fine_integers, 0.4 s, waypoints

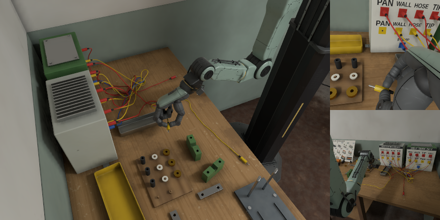R 550 231 75, 9 45 -89, 98 -21 -1, 0, tips 22 44 129, 25 67 131, 8 54 76, -14 52 67. Base. Camera 647 813 827, -10 -66 -74, -99 15 -1
55000,23073,7462,-21676,-17530,-5192,0,2237,4361,12870,2456,6701,13103,804,5429,7558,-1383,5223,6747,0,0,0

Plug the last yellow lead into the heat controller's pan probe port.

57855,23402,9190,-25538,-12838,-6127,0,2508,6161,11836,2823,4935,11956,805,5469,7493,-1382,5161,6749,2,0,-2
